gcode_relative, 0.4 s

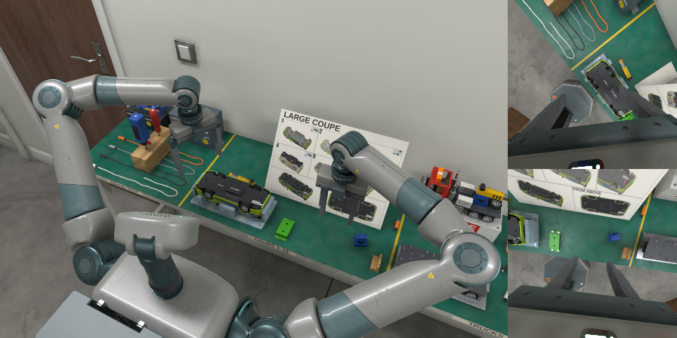R 483 -253 978, 0 0 -100, 0 -100 0, 70. L 481 196 1017, 0 0 -100, 88 -48 0, 128. Base. Camera -214 -372 1880, 61 33 -72, 44 -90 -4

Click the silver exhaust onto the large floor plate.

M2
